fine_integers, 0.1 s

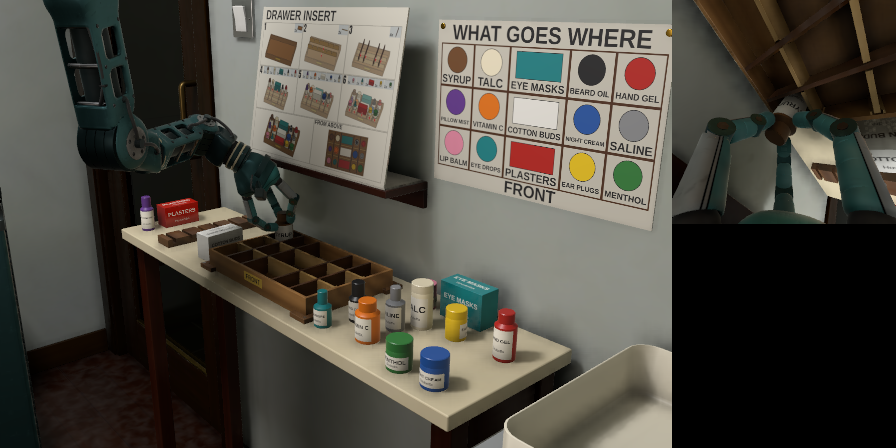R 449 181 898, 46 9 -88, -63 73 -26, 27, tips 0 -21 152, 18 10 151, -20 11 152. Base. Camera -54 -1131 1335, 41 86 -31, 90 -44 -1
44923,18051,89808,-9964,24593,-1222,2659,0,-2134,15173,1797,1037,15114,-1965,1135,15168,0,0,0

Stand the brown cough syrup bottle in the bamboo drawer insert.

44905,18053,89787,-9973,24596,-1220,1170,0,-1333,14804,1098,538,14765,-1061,232,14660,-10,-2,0
